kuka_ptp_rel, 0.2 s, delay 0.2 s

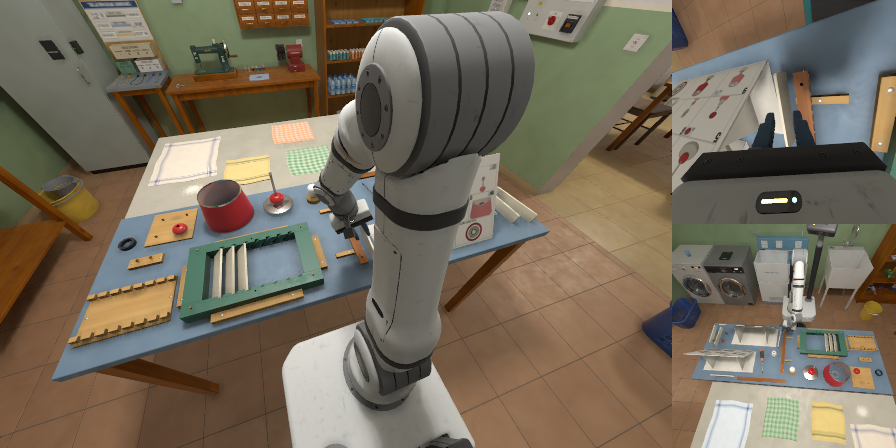R joints 0 7 137 -36 45 36, 389 -90 110, -3 -42 -91, 13 90 -42, 26. Torso joints 487. Base. Camera -3 125 656, 63 -21 -75, -32 -95 0

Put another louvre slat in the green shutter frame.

PTP_REL {A1 0.65, A2 1.03, A3 0.26, A4 -1.33, A5 -1.15, A6 1.00}
